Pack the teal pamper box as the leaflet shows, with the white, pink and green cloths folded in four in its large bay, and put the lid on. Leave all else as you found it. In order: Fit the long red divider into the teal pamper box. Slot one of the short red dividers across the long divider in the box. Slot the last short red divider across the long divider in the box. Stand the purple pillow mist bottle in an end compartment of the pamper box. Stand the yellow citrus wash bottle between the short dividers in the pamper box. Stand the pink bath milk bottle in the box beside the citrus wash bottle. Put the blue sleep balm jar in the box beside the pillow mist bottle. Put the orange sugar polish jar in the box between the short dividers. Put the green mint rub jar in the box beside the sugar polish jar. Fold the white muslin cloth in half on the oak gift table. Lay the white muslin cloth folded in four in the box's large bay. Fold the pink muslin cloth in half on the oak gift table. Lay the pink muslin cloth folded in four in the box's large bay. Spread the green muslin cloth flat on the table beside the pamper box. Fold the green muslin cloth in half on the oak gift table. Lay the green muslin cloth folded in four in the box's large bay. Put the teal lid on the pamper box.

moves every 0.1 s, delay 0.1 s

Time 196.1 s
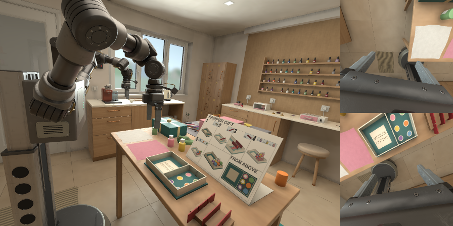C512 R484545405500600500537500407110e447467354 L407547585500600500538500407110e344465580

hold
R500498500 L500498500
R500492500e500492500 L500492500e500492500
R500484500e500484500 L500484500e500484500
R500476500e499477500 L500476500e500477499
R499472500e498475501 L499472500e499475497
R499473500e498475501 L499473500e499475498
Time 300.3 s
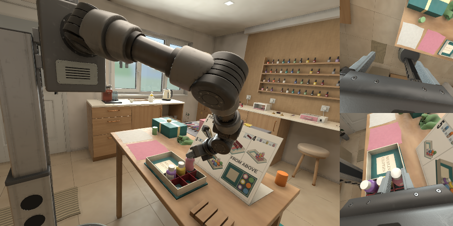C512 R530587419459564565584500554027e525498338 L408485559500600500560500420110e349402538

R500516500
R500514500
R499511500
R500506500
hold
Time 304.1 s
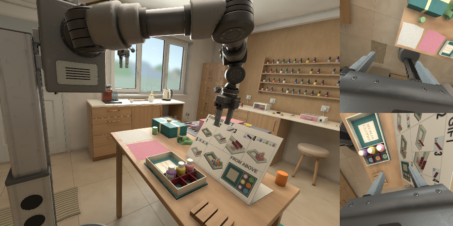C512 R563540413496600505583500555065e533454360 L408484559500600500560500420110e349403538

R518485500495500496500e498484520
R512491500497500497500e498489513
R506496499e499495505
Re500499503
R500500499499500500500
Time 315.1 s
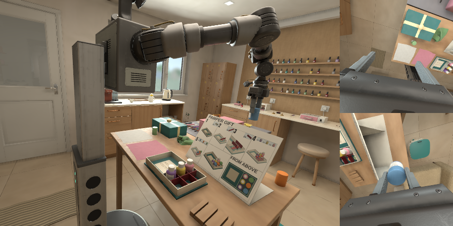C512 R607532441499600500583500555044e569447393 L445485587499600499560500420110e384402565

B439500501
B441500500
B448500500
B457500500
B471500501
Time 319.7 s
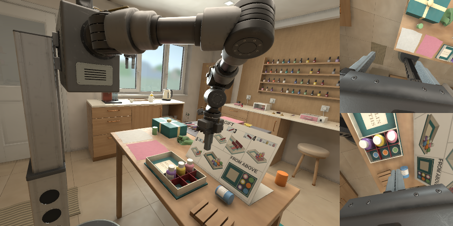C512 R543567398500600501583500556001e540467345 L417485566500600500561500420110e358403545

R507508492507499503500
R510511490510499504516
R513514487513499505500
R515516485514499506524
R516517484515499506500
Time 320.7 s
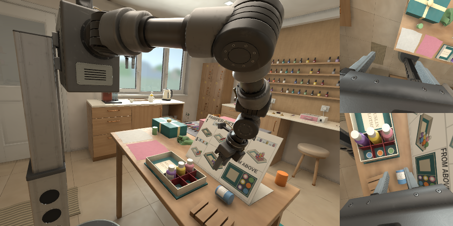C512 R555581385482589541581490558042e531478325 L417484566500600500561500420110e358403545

R516516483515499506500
R516517485515499505506
R515520486513499505500
R514523488509499504500
R511525492505500502500
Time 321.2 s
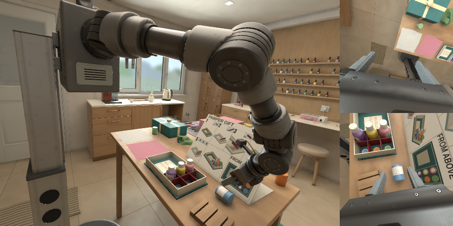C512 R563590377473575560581484556057e532490332 L417484566500600500561500420110e358403545

R509523496
R505518497
R503511498
R501505499
hold
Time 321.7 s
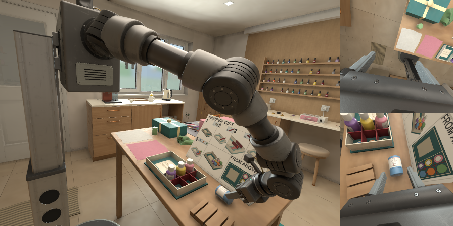C512 R566599375473573563581483556057e532499337 L417485566500600500561500420110e358403545

hold
R499503502
R499507503
R498512506
R497515507500500500497
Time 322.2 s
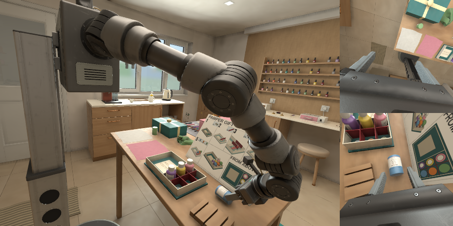C512 R566601376473573563581483556057e532502339 L417485566500600500561500420110e358403545

R496517508
R496517508
R497514506
R498510505
R499505502
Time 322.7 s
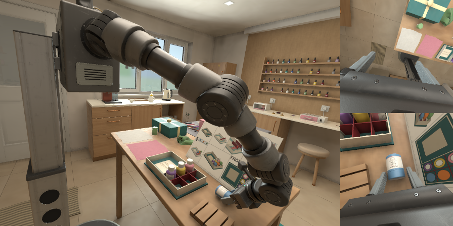C512 R565609380473573563581483556054e531508343 L417485566500600500561500420110e358403545

R500502501
hold
hold
R500500500500500499460
R500500500500500499460
R500499500500500500460
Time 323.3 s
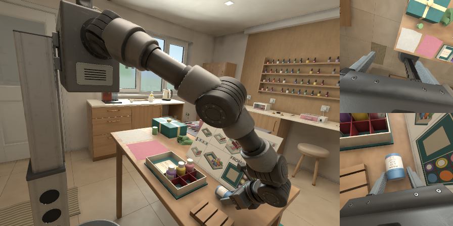C512 R565609380473573563581482556045e530509343 L417485566500600500561500420110e358403545

R500499500500500500490
R500500500500500500490
R500500500500500500490
hold
hold
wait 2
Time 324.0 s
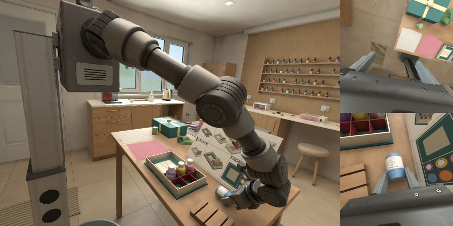C512 R565609380473573562581482556044e530509343 L417485566500600500561500420110e358403545

R499495500
R498489499
R497480498
R495474497500499500500
R493472498498496499500
R491476497496492498500
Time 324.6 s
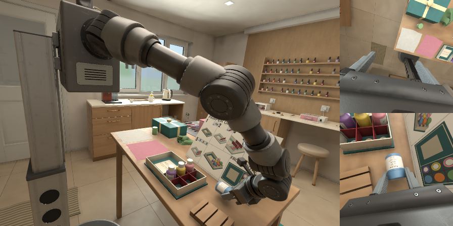C512 R563601379473574562581482556044e532498336 L417485566500600500561500420110e358403545

R490483498494487496500
R490491497492484496500
R490495498491483495500
R491496498491483495500e507487511
R491496498491483495500e506492510
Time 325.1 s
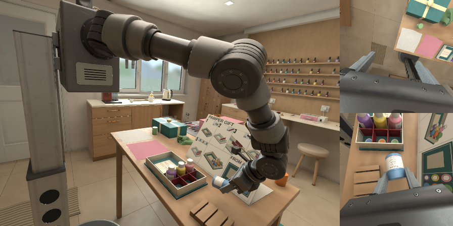C512 R558595378466583545564485575044e536487338 L417485566500600500561500420110e358403545

R490495497490482495500e505495509
R490495497490482494500
R492495498491482494500
R492495498491483495500e504493509
R492495498491483495500
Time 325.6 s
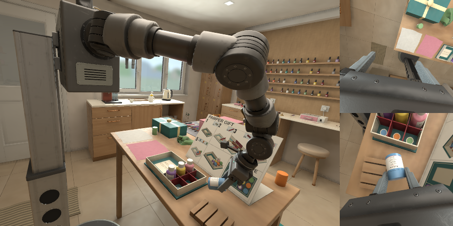C512 R554593377465591520538494592044e538483342 L417484566500600500561500420110e358402545

R491496499495483493500
R491497500498483491500
R490498499501483490500e494497483
R491498500503483489500
R491498500503484489500
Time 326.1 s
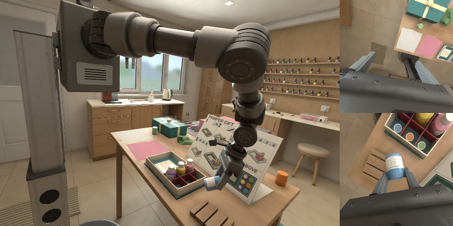C512 R550592377475597506508496600044e537481338 L417485566500600500561500420110e358403545

R491497502503484489500
R490498502503484490500
R490498502504483489500
R491497502504483489500
R491497501503483489500
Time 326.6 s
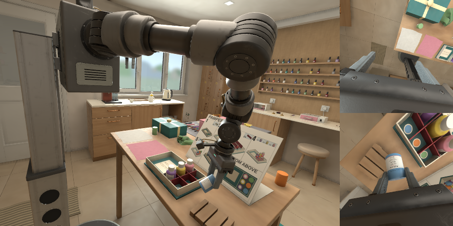C512 R545591377492600506478492597044e533479330 L417485566500600500561500420110e358403545

R490497501503484489500
R490498501503484489500
R490498502503483489500
R490497503503483489500
R490497503503483489500
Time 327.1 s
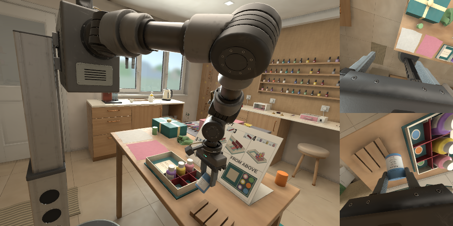C512 R541590378509599511450495587044e529479323 L417485566500600500561500420110e358403545

R490497503504484490500
R490498503506484492500
R489498504508483494500
R490499504509483494500
R489499504510483495500
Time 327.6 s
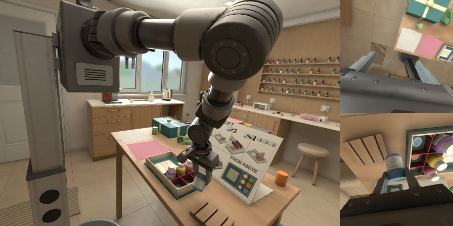C512 R536589380519595524427497569044e523480315 L417485566500600500561500420110e358403545

R489499504510483496500
R488499505510483496500
R488499505510482496500
R488499504510482496500
R488499504511482496500
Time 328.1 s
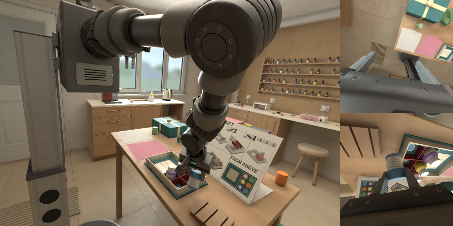C512 R530588382516588545410494543044e517480309 L417485566500600500561500420110e358403545

R488499504511483496500
R487499504510483496500
R487499504510483496500
R487499505510483496500
R486499505510483496500e498506500
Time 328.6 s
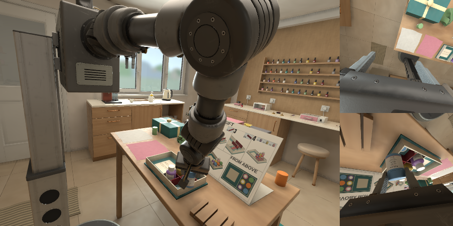C512 R524588384506578563401496514044e516481308 L417485566500600500561500420110e358403545

R486500509509482497500
R484501512509482499500
R486502516507484500500
R488503514505487500500
R493505510503492500500
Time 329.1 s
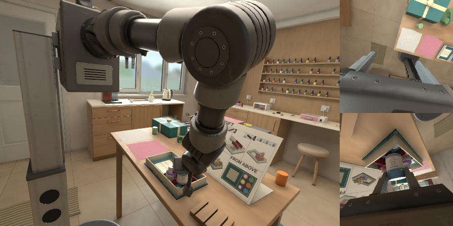C512 R517589390489568572401500485044e518485311 L417484566500600500561500420110e358402545

R497507504
R499505501
hold
hold
hold
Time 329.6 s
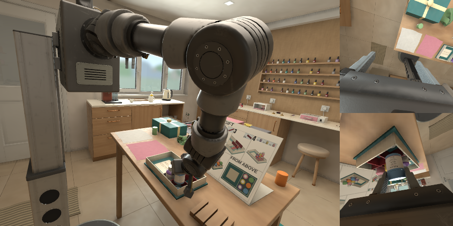C512 R516591392485567573402500480044e519487313 L417484566500600500561500420110e358402545

R500504500
R500508500
R499513500
R500514500
R500516500
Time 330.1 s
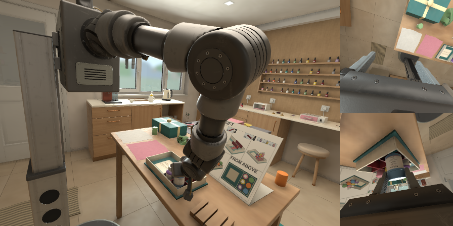C512 R516595392485567573402500480044e521490315 L417485566500600500561500420110e358402545

R500515500
R500514500
R499510500
R500506500
hold
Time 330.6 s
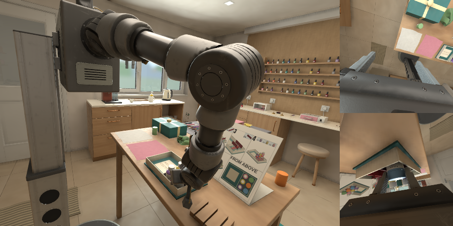C512 R516601392485567573402500480044e521495318 L417485566500600500561500420110e358402545

hold
R500501499500500499500
hold
hold
R500501500500500500510
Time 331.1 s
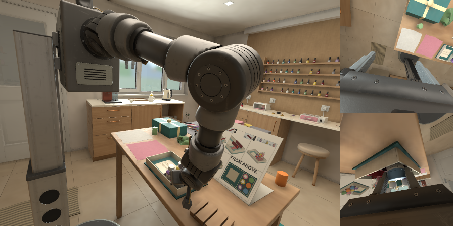C512 R516601392485566573402500480044e521495318 L417485566500600500561500420110e358402545

hold
hold
hold
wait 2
R501496499
R501490498
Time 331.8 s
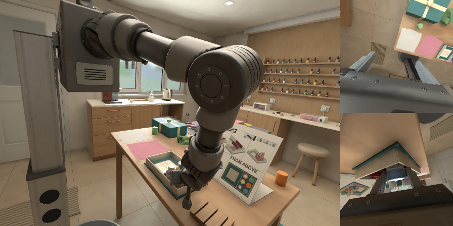C512 R516601392485566573402500480054e521495318 L417485566500600500561500420110e358402545

R501481497
R501474496499500500500
R504470495498503500500
R506471496497506501500
R509477498495512503500
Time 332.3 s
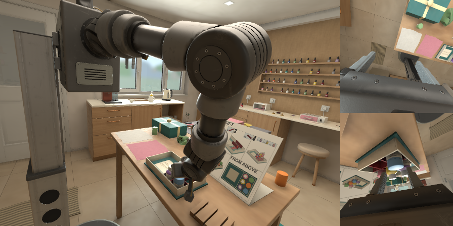C512 R517590390487568573402500483054e518485310 L417485566500600500561500420110e358402545

R512485501493516504503
R513490501491518504500
R513491501491518503504
R512491501491518503500
R511491501491518504500
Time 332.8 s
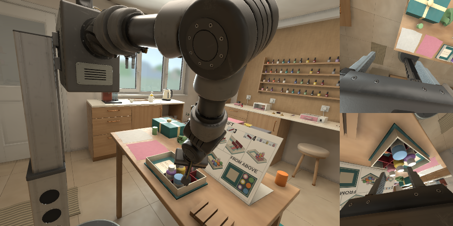C512 R523583390502576565401493510058e515480307 L417485566500600500561500420110e358402545

R512491500491518504500
R512491500491519503500
R512491501491519503500
R511491500491518504504
R512491500491518504500
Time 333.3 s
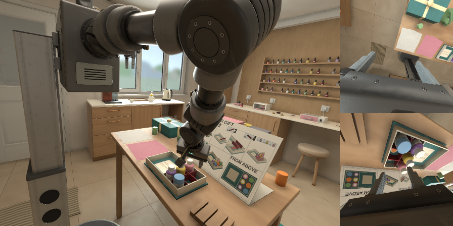C512 R528579390515586549410491543058e516478307 L417485566500600500561500420110e358402545

R511491500491518503500
R510491500491518503500
R510491500491518504500e517500518
R511491499491518504500e520498523
R511491500491518504503
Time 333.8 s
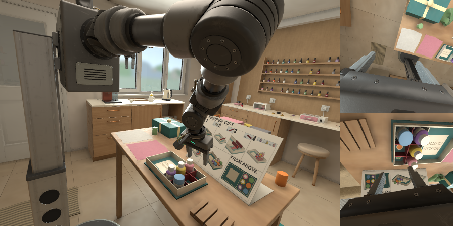C512 R534574390521593531428494569062e523478314 L417485566500600500561500420110e358403545

R511490499491519504500
R511489498492519504500
R513488498494520504500
R514488498497520505500
R515486497499520506500
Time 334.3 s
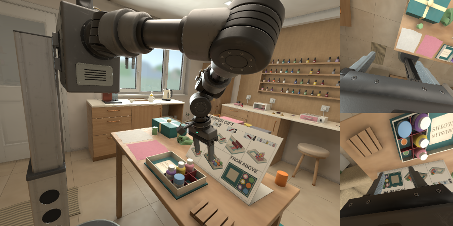C512 R540569389522597512454499589065e531476325 L417485566500600500561500420110e358403545

R516486497499520506500
R516486497499520505500
R516485497499520505500
R515485497500520505500
R515485498500520505500
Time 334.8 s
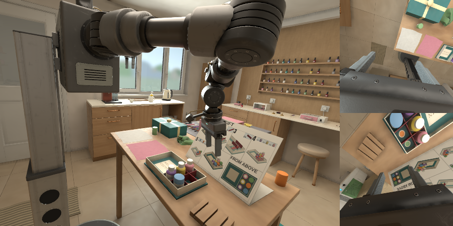C512 R548562387515599505487497599065e532473328 L417485566500600500561500420110e358403545

R516485498500520505500
R516485497499519505500e505488507
R516486497499520505500e504483509
R516485498500520505500e504480509
R516485498500520505500e504480510
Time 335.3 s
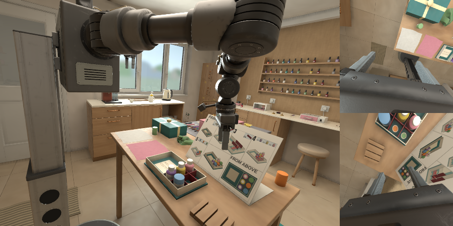C512 R555554386508600501522498598065e534466331 L417484566500600500561500420110e358402545

R517484496500520505500e503481510
R521484494500520504500e502483507
R526483492500520503500e502487508
R532482488500520502500e502489507
R537483486500520501500e502487508
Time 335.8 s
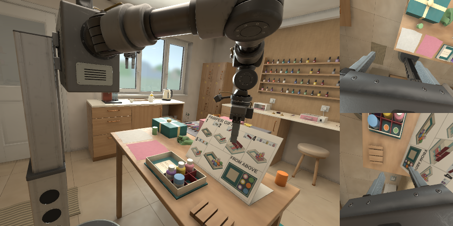C512 R566546383500600500554500584065e536459335 L417485566500600500561500420110e358403545

R539482484500520500500e503487511
R540482485499520499500
R535484486499518499500
R528487489500515499500
R519491492500510500500
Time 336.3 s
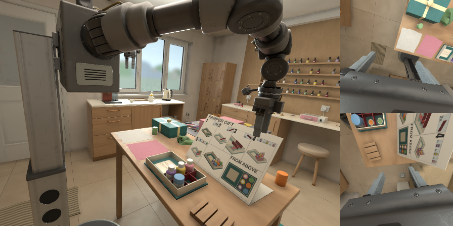C512 R584538376500600500578500562065e538454341 L417485566500600500561500420110e358403545

R513494494500506500500
R506497497499503500500
R502499499
hold
hold
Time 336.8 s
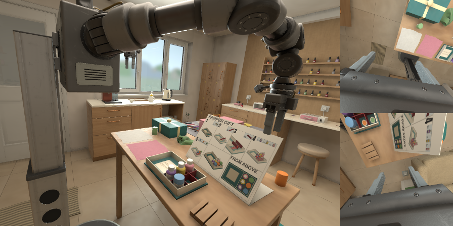C512 R589536374500600499583501555065e539454344 L417485566500600500561500420110e358403545

hold
hold
B507500500
B518500500
B531500500
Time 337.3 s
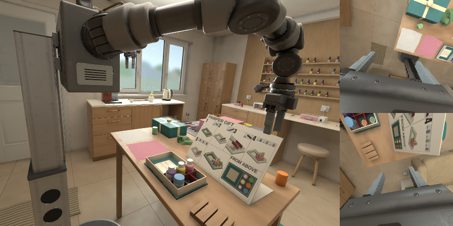C512 R590535375500600500583500555065e541454345 L418484567500600500561500420110e361403547

R505502504500500500500 B543500500
B552500500
B559500500
B564500500
B565500500
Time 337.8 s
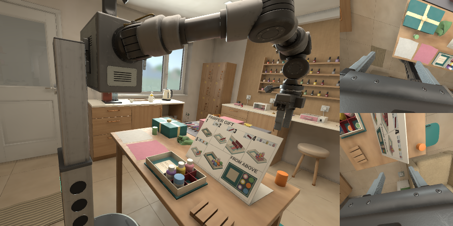C512 R614536393500600500583500555065e563454362 L442485585500600500561500420110e383403564

B564500500
B559500500
B553500500
B544500500
B533500500
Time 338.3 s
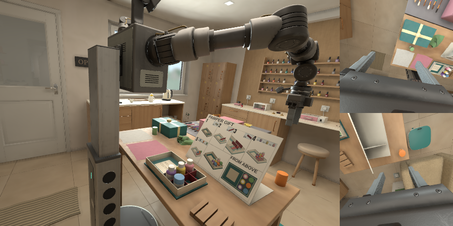C512 R638536411500600499583500555065e587454380 L467485604499600500561500420110e407403582

B519500500
hold
hold
R496498497
hold
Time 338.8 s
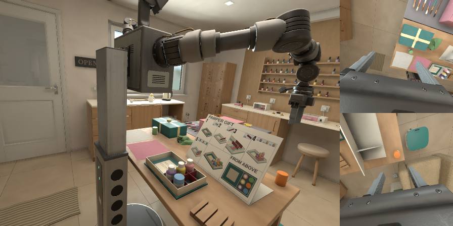C512 R641535413500600500583500555065e591454383 L469484606500600500561500420110e411403585

hold
hold
hold
hold
hold
